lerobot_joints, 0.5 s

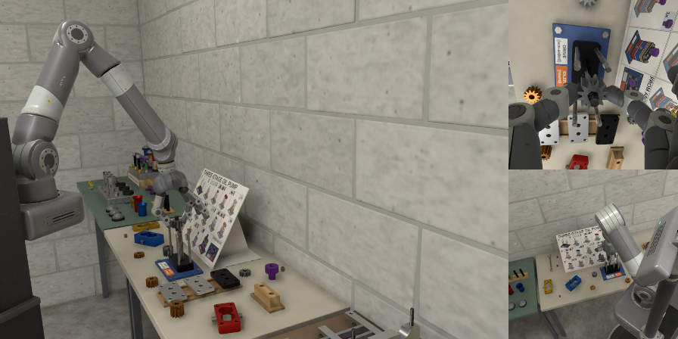R joints -14 29 -42 131 35 31 -39, 449 -176 170, 10 -5 -99, 85 -52 11, 30, tips 0 -29 175, 30 95 176, 0 24 177, -30 95 176. Torso joints 868. Base. Camera -707 -1123 645, 86 47 -21, 48 -88 -3
{"j1.pos": -13.8, "j2.pos": 28.5, "j3.pos": -42.1, "j4.pos": 130.9, "j5.pos": 35.1, "j6.pos": 31.3, "j7.pos": -38.9, "grip.pos": 19, "thumb_x.pos": 0.0, "thumb_y.pos": -28.6, "thumb_z.pos": 175.0, "index_x.pos": 30.3, "index_y.pos": 94.8, "index_z.pos": 176.2, "middle_x.pos": 0.0, "middle_y.pos": 24.2, "middle_z.pos": 177.1, "ring_x.pos": -30.3, "ring_y.pos": 95.1, "ring_z.pos": 175.8, "t1.pos": 868.0, "forward.pos": 0.0, "left.pos": 0.0, "turn_left.pos": 0.0}

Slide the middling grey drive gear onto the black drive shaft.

{"j1.pos": 1.8, "j2.pos": 34.9, "j3.pos": -25.3, "j4.pos": 130.6, "j5.pos": 50.5, "j6.pos": 20.9, "j7.pos": -59.9, "grip.pos": 10, "thumb_x.pos": 0.0, "thumb_y.pos": -6.9, "thumb_z.pos": 167.2, "index_x.pos": 30.3, "index_y.pos": 95.3, "index_z.pos": 176.3, "middle_x.pos": 0.0, "middle_y.pos": -7.6, "middle_z.pos": 163.8, "ring_x.pos": -30.3, "ring_y.pos": 94.9, "ring_z.pos": 175.9, "t1.pos": 867.6, "forward.pos": 0.0, "left.pos": 0.0, "turn_left.pos": 0.0}
